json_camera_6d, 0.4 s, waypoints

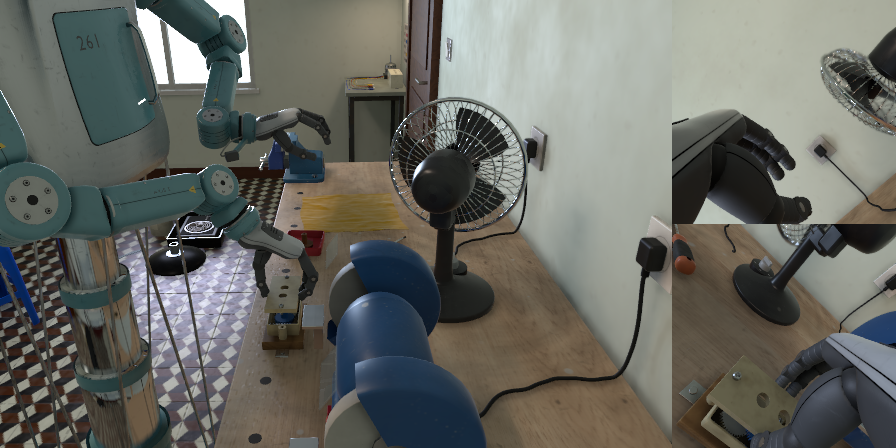R -90 116 960, 2 91 42, 100 -1 -3, 49, tips 15 13 125, 21 76 126, 5 77 125. L -39 -165 1170, 76 53 38, -64 71 30, 31, tips 15 -24 124, 21 -70 126, 4 -70 125. Base. Camera 577, -2 -91 -41
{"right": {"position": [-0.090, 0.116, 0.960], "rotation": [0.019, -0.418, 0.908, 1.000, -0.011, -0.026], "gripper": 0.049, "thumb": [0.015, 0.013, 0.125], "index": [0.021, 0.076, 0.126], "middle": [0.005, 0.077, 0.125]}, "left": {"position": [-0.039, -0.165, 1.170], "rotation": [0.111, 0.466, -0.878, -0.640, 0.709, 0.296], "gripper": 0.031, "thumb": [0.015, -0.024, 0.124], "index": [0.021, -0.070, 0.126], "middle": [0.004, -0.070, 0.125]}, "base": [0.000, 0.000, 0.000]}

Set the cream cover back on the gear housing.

{"right": {"position": [-0.091, 0.133, 0.966], "rotation": [0.010, -0.418, 0.908, 1.000, -0.014, -0.018], "gripper": 0.035, "thumb": [0.017, 0.032, 0.123], "index": [0.021, 0.065, 0.124], "middle": [0.004, 0.070, 0.123]}, "left": {"position": [-0.039, -0.165, 1.170], "rotation": [0.112, 0.467, -0.877, -0.640, 0.709, 0.296], "gripper": 0.031, "thumb": [0.015, -0.024, 0.124], "index": [0.021, -0.070, 0.126], "middle": [0.004, -0.070, 0.125]}, "base": [0.000, 0.000, 0.000]}
